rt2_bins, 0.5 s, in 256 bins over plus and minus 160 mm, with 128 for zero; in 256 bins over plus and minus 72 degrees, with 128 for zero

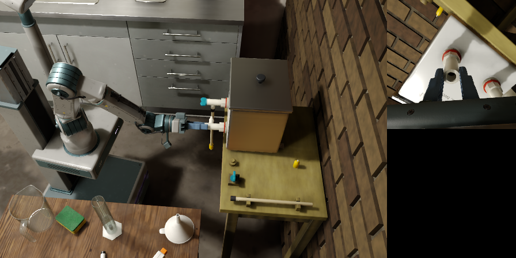R 633 32 935, 99 16 0, -12 74 -67, 23. Base. Camera 817 -789 2021, -16 58 -80, 97 25 -2

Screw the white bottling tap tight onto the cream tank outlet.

0 128 127 128 149 132 128 168 128 128 128
